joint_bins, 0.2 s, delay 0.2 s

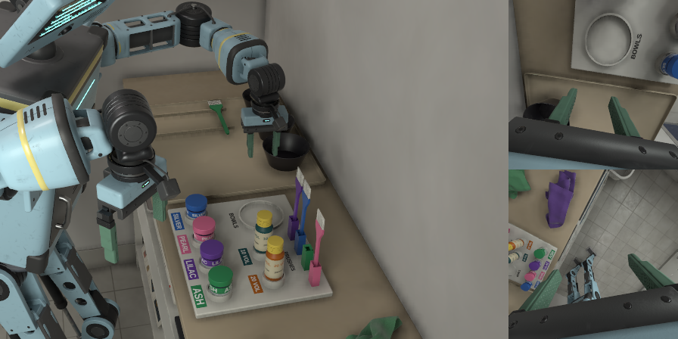R joints 8 120 26 102 -56 102 -132, 340 -437 442, 0 0 -100, -42 -91 0, 110. L joints 102 46 -95 97 89 -85 -22, 490 255 154, 1 0 -100, -96 -29 -1, 53. Torso joints 500. Base. Camera 583 -1290 1194, -6 81 -58, 99 10 4

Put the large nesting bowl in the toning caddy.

127 128 128 128 128 128 128 255 128 128 128 127 128 128 128 123 128 127 137 125
